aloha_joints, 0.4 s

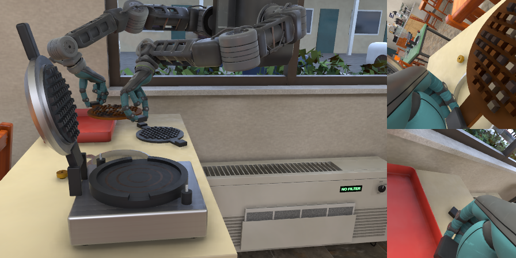R joints 96 6 -130 42 136 -105 -168, 577 -153 977, 0 6 -100, -97 -24 -1, 28, tips 16 24 124, 24 67 125, 6 67 125, -11 43 56. L joints 77 25 -92 104 39 -108 80, 518 105 980, -9 40 -91, -97 -23 -1, 28, tips 14 -24 124, 23 -67 126, 6 -67 125, -10 -43 56. Torso joints 390. Base. Camera 953 1067 1261, -53 -80 -29, -84 55 2
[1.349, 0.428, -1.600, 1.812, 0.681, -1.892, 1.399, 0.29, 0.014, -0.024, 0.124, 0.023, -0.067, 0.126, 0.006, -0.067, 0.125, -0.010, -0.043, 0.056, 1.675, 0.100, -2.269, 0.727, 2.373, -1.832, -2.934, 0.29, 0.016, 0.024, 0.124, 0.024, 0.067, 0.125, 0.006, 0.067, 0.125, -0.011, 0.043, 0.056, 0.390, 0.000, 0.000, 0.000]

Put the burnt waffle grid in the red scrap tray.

[1.362, 0.242, -1.623, 1.606, 0.655, -1.769, 1.281, 0.14, 0.019, -0.058, 0.111, 0.022, -0.048, 0.119, 0.006, -0.052, 0.118, -0.010, -0.043, 0.056, 1.645, 0.338, -2.115, 0.863, 2.229, -1.823, -2.837, 0.14, 0.018, 0.058, 0.112, 0.022, 0.050, 0.120, 0.005, 0.051, 0.119, -0.011, 0.043, 0.056, 0.390, 0.000, 0.000, 0.000]
